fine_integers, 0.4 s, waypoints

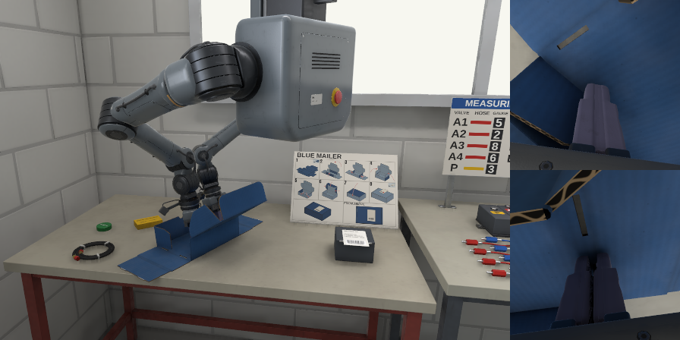R 404 -134 19, -34 -2 -94, 8 -100 0, 7. L 347 51 35, -17 -1 -99, 73 -68 -12, 0. Base. Camera -551 823 599, 62 -74 -26, -77 -64 0
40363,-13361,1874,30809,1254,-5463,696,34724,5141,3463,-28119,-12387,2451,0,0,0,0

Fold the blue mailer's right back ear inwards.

39795,-13470,390,30773,1315,-5325,572,33942,4937,3402,-28110,-12417,2450,0,-26,-50,-2
